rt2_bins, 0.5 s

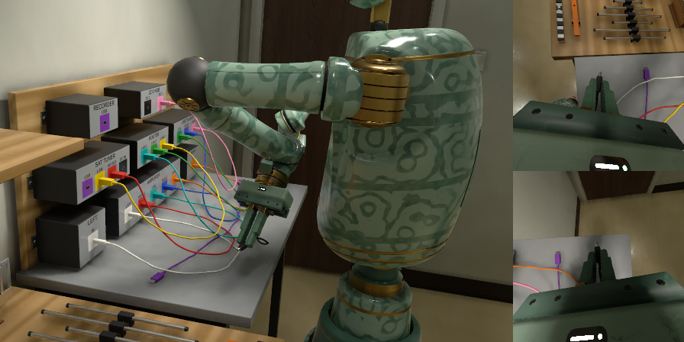R 306 -428 104, 13 -65 -75, -98 -18 -1, 10. L 279 196 101, 19 64 -75, 95 -30 -1, 10. Base. Camera 82 1109 531, 19 -94 -29, -97 -22 7

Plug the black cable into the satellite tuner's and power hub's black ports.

0 199 164 184 126 129 200 255 184 100 157 128 128 56 255 128 128 128
